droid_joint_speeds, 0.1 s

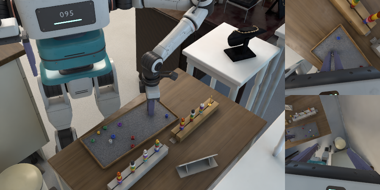R joints 142 36 -114 89 -50 101 -132, 426 -200 384, 0 0 -100, 0 -100 0, 128. L joints 98 57 -119 121 -98 69 144, 369 250 18, 0 0 -100, 98 -18 0, 12. Torso joints 388. Camera 1153 -35 966, -66 21 -72, 30 95 0

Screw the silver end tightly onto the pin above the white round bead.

[0.00, 0.00, 0.00, 0.00, 0.00, 0.00, 0.00, 0.00, 0.06, 0.03, 0.04, 0.04, 0.06, 0.07, -0.01, 0.94, 0.000]
